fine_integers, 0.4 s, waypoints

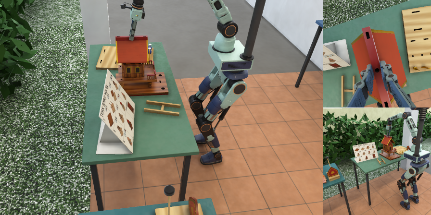R 640 -1 1111, 20 -2 -98, -4 -100 1, 17. Base. Camera 740 1666 1903, -14 -76 -63, -99 15 4
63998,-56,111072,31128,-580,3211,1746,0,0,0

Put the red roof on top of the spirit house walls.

63942,-113,109105,31132,-579,3184,0,-6,18,0
